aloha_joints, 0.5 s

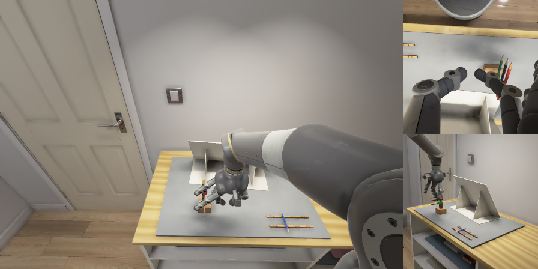R joints -10 -1 10 128 -16 61 -95, 412 130 983, 1 1 -100, -14 99 1, 13, tips 0 -19 176, 30 116 164, 0 17 178, -30 118 163. Torso joints 689. Base. Camera 26 170 1574, 80 12 -59, 15 -99 0
[-0.181, -0.018, 0.168, 2.230, -0.277, 1.071, -1.661, 0.08, 0.000, -0.019, 0.176, 0.030, 0.116, 0.164, 0.000, 0.017, 0.178, -0.030, 0.118, 0.163, 0.689, 0.000, 0.000, 0.000]

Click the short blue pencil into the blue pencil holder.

[-0.031, 0.010, 0.007, 2.314, -0.244, 0.943, -1.930, 0.08, 0.000, -0.019, 0.176, 0.030, 0.123, 0.158, 0.000, 0.017, 0.178, -0.030, 0.125, 0.157, 0.689, 0.000, 0.000, 0.000]
